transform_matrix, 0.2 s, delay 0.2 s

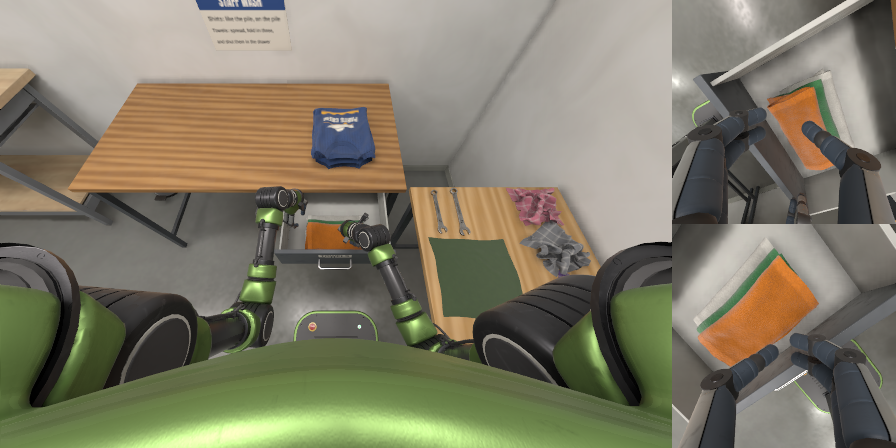R 455 -57 836, 23 -1 -97, -56 -82 -13, 12, tips 0 -15 144, 12 15 146, -12 15 146. L 523 150 878, -1 -1 -100, 84 -54 0, 39, tips 0 29 146, 12 -27 147, -12 -27 147. Base. Head 0 63. Camera 96 0 1663, 45 0 -89, 0 -100 0
right matrix: 0.793 -0.565 0.227 0.455 -0.579 -0.815 -0.006 -0.057 0.188 -0.127 -0.974 0.836; gripper: 0.012; thumb: 0.000 -0.015 0.144; index: 0.012 0.015 0.146; middle: -0.012 0.015 0.146
left matrix: 0.536 0.844 -0.009 0.523 0.844 -0.536 -0.005 0.150 -0.009 -0.005 -1.000 0.878; gripper: 0.039; thumb: 0.000 0.029 0.146; index: 0.012 -0.027 0.147; middle: -0.012 -0.027 0.147
base: 0.000 0.000 0.000
head: -0.002 1.099

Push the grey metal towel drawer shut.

right matrix: 0.858 -0.403 0.318 0.398 -0.425 -0.905 -0.003 -0.035 0.289 -0.133 -0.948 0.829; gripper: 0.002; thumb: 0.000 -0.011 0.145; index: 0.012 0.010 0.146; middle: -0.012 0.010 0.146
left matrix: 0.579 0.815 0.015 0.487 0.815 -0.579 -0.006 0.176 0.003 0.015 -1.000 0.904; middle: -0.012 -0.028 0.147
